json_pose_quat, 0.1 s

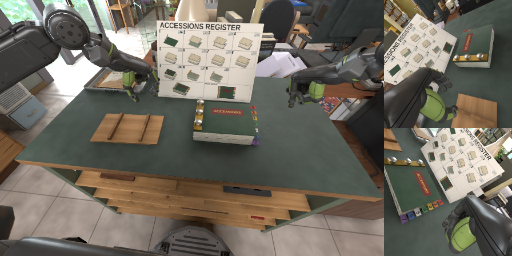R 485 -245 147, -1 0 -100, 82 57 -1, 0, tips 21 44 80, 17 47 124, 6 44 75, -10 40 66, -20 34 61. L 467 200 155, 0 0 -100, -70 71 0, 41, tips 15 -19 124, 23 -75 126, 6 -75 125, -10 -41 66, -22 -39 60. Base. Head 7 49. Camera 99 9 442, 65 8 -75, 12 -99 0
{"right": {"position": [0.485, -0.245, 0.147], "rotation": [0.003, -0.462, -0.887, 0.003], "gripper": 0.000, "thumb": [0.021, 0.044, 0.080], "index": [0.017, 0.047, 0.124], "middle": [0.006, 0.044, 0.075], "ring": [-0.010, 0.040, 0.066], "little": [-0.020, 0.034, 0.061]}, "left": {"position": [0.467, 0.200, 0.155], "rotation": [0.002, 0.378, -0.926, 0.000], "gripper": 0.041, "thumb": [0.015, -0.019, 0.124], "index": [0.023, -0.075, 0.126], "middle": [0.006, -0.075, 0.125], "ring": [-0.010, -0.041, 0.066], "little": [-0.022, -0.039, 0.060]}, "base": [0.000, 0.000, 0.000], "head": [0.120, 0.852]}

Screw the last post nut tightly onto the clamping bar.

{"done": true}
